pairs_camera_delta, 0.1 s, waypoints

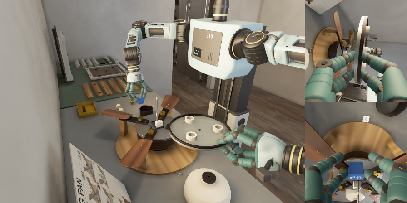R -74 -24 1021, 14 95 27, 83 -26 49, 43, tips 19 -30 131, 19 30 131, -19 21 133, -19 -21 133. L 195 108 521, -71 -10 70, -17 -94 -31, 0, tips 19 10 129, 19 -5 130, -19 -7 129, -19 9 130. Base. Camera 631, -1 -89 -46

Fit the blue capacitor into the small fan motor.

R: position x=-1 y=-1 z=+2 rotation rx=-0.1 ry=-0.6 rz=-0.6 grip=-1 thumb thumb_x=-1 thumb_y=+0 thumb_z=+0 index index_x=+0 index_y=-1 index_z=+0 middle middle_x=+0 middle_y=-6 middle_z=-1 ring ring_x=+0 ring_y=+6 ring_z=-1 | L: position x=-1 y=-2 z=+1 rotation rx=+0.0 ry=+0.0 rz=+0.1 thumb thumb_x=+0 thumb_y=-26 thumb_z=-15 index index_x=+0 index_y=+35 index_z=-27 middle middle_x=+0 middle_y=+32 middle_z=-23 ring ring_x=+0 ring_y=-40 ring_z=-35 | base forward=-20 left=+38 turn_left=+0.2
